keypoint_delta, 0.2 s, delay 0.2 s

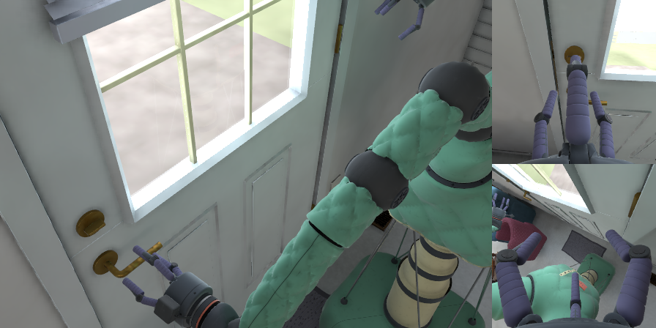R 361 560 1105, -72 67 -21, -23 5 97, 102. L -202 733 484, -79 -4 61, 55 -47 69, 70. Camera 1769, 0 70 72, 100 0 0

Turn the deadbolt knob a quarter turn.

done
